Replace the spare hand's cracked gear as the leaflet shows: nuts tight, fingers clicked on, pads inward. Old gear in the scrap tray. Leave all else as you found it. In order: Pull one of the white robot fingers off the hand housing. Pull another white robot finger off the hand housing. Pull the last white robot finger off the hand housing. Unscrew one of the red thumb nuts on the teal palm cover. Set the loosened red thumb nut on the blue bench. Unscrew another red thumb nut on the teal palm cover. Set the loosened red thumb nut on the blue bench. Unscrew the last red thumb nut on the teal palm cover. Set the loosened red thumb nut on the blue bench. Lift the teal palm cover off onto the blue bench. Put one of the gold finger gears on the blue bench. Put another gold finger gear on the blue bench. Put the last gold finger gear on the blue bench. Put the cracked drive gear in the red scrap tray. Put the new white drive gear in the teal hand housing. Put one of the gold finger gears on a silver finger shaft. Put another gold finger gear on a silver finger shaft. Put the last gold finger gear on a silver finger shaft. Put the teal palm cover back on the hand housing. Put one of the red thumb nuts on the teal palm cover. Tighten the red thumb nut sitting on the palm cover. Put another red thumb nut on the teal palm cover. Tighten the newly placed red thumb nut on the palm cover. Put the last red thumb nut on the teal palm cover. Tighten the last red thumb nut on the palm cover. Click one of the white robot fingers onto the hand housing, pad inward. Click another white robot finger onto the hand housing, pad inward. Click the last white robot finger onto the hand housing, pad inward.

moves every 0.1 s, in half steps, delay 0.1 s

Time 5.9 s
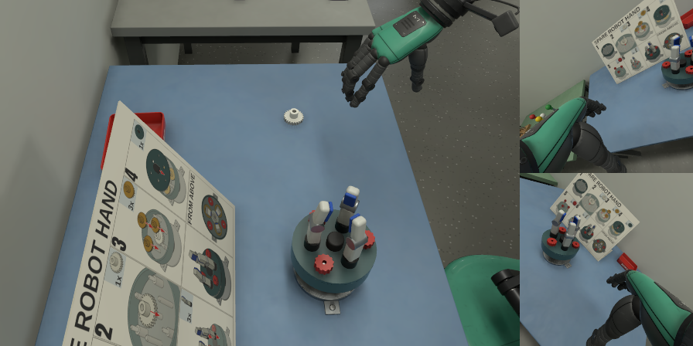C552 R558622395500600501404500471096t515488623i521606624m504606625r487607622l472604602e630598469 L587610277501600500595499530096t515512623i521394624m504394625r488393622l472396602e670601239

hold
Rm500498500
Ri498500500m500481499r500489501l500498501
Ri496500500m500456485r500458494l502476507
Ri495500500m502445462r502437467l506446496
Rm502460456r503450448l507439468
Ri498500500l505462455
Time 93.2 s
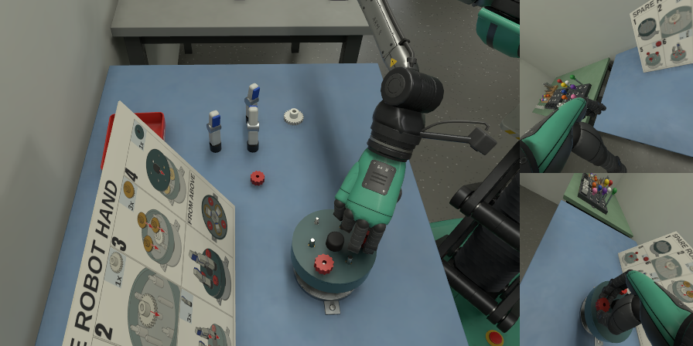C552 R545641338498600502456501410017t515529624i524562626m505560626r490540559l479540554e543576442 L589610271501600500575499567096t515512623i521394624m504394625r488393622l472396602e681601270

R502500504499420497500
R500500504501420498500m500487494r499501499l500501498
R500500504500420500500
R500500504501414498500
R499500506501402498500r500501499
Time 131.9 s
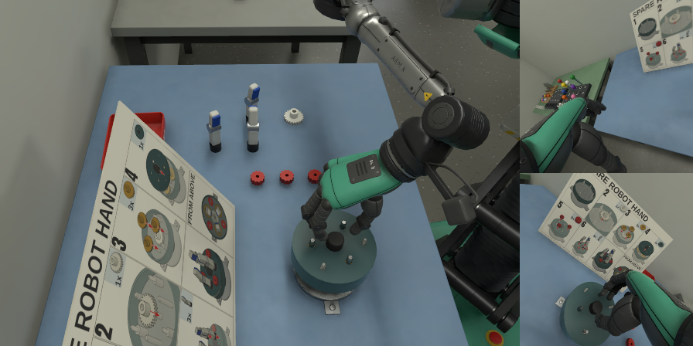C552 R534635337498600500400498496032t515523625i524570625m506570625r490540566l478539559e539588422 L589610271501600500575499567096t515512623i521394624m504394625r488393622l472396602e680601270

R500500500
hold
R500506500500502500500e500496500
R500514500e500500496
R500516500e500504496
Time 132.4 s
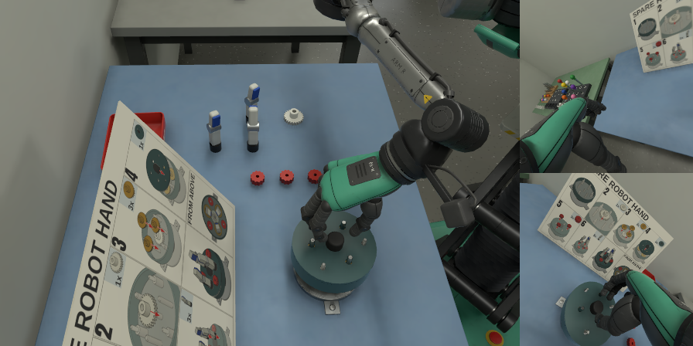C552 R534636337498600500400498497032t515523625i524570625m506570625r490540566l478539559e539588422 L589610271501600500575499567096t515512623i521394624m504394625r488393622l472396602e680601270

R499520502500502500500e500506500
R499520502
R502522501500500500500t500504500i500498500m500498500
R502514501t500506500i500495500m500496500
R500504500m500496500
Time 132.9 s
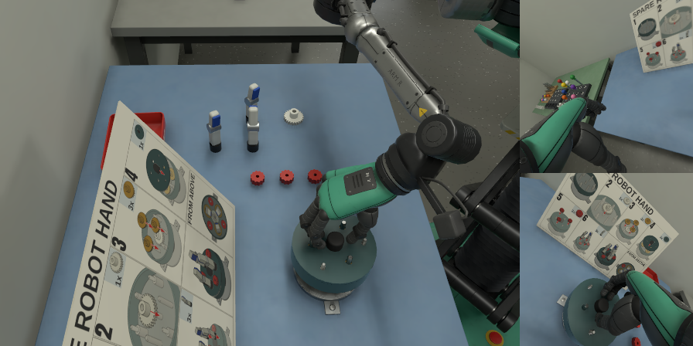C552 R534642337498600500400498497029t515525625i524569625m506569625r490540566l478539559e539590421 L589610271501600500575499567096t515512623i521394624m504394625r488393622l472396602e681601270

R500500500500498500500t500505500i500495500m500496500
Rt500500499i500495500m500496500
Ri500495500m500496500
R500498500500498500500t500504499i499499500m500499500
Rt501515497i499497499m500497499r500500498l501500499
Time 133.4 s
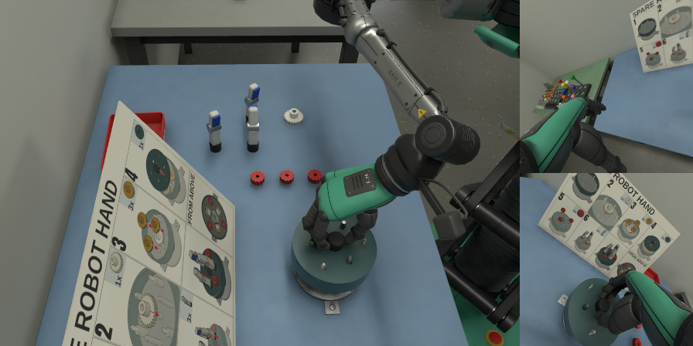C552 R534642337498600500400498496021t515527624i524563626m506563625r490540566l478539559e539590421 L589610271501600500575499567096t515512623i521394624m504394625r488393622l472396602e681601270

Rt502523494i498493497m500494497r500500497l501500497
Rt502522493i498490497m500491496
R499500502t502521493i498488497m500490496r500500497l501500497
R499496502t501520493i499489496r500500497
R499478502t501518494i499490497m499491497l501501498
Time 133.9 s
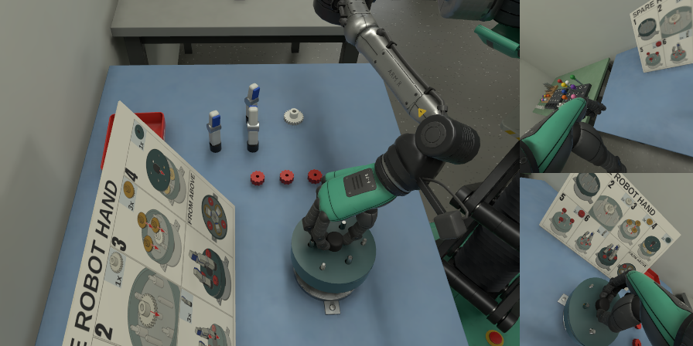C552 R534642337498600500400498495018t515531624i524564626m506564625r490540563l479539556e539590422 L589610271501600500575499567096t515512623i521394624m504394625r488393622l472396602e681601270

R501456498t501517495i499491497m499492497r500500497l500500498
R512434484500496500500l500500498
R527426467500488500500t501516495i498492498m500493497r500501497l500500498
R547442440500478500500l500501498e509472445
R565468418500470500500r500501498e514476429
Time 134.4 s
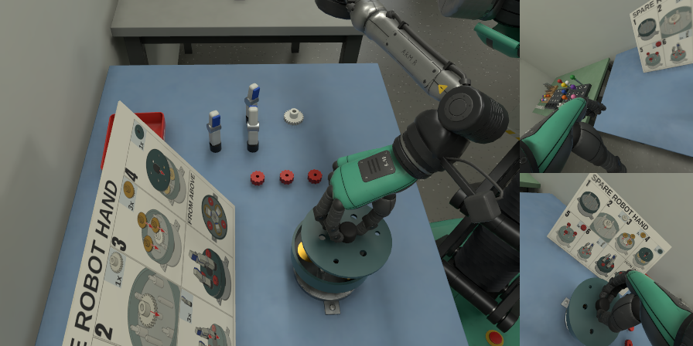C552 R538628332498600500401498490018t515531624i524563626m506564625r490540558l479540553e539586419 L589610271501600500575499567096t515512623i521394624m504394625r488393622l472396602e680601270

R574498407500466500500t501515496r500501498l500501499e518494418
R573526408500466500500l500501499e521508422
R559562423499472502500r500501499e520524435
R545586440497480501500r499502499e517536452
R529608466498486499500e510546471
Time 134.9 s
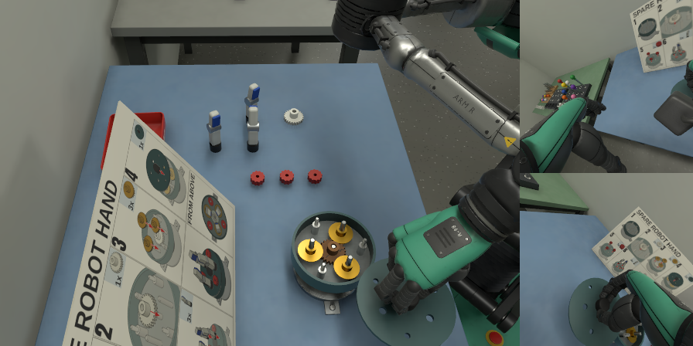C552 R556635309497600501407498462018t515531625i524563626m506564625r490542556l478541551e544585399 L589610271501600500575499567096t515512623i521394624m504394625r488393622l472396602e680601270

R514614485e505552484
R505598496e503544490
R502572501
R499542502
R501522503
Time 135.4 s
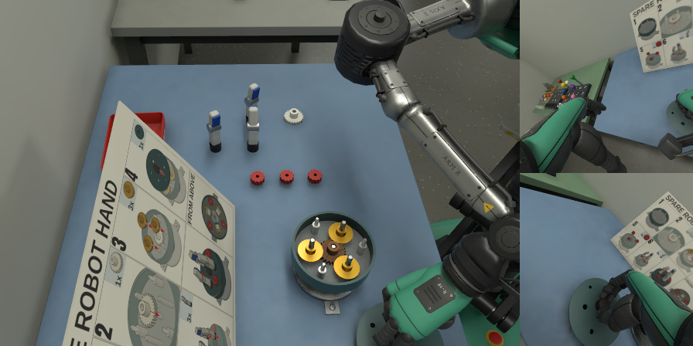C552 R559659305498600501409498458018t515531625i524563626m506564625r489543556l478541551e546596393 L589610271501600500575499567096t515512623i521394624m504394625r488393622l472396602e680601270

R501514503
R500514500t501511497i499494498m500495498
R500508500t500504499i500498499m500498499
Rt500499500i500501500m500501500
Rt500499500i500501500m500501500
Rt500498500i500502500m500502500
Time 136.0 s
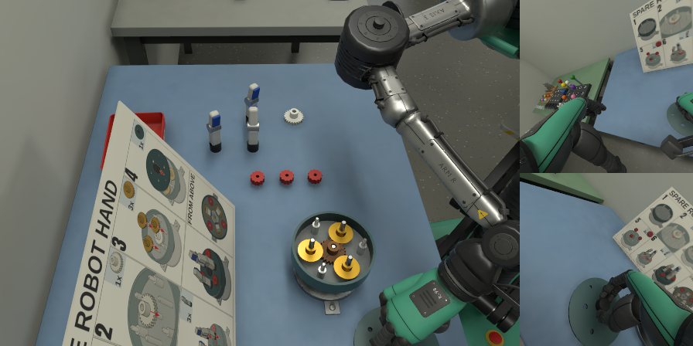C552 R559663305498600500409498458020t515529625i524565626m506565625r489543556l478541551e546599393 L589610271501600500575499567096t515512623i521394624m504394625r488393622l472396602e680601270

Rt500498500i500502500m500502500
Rt500494500i500506500m500506500r500499501l500499501
Rr500499502l501498503
Ri500503500m500503500r500498506l501498505
Rr500499504
Rr500499506
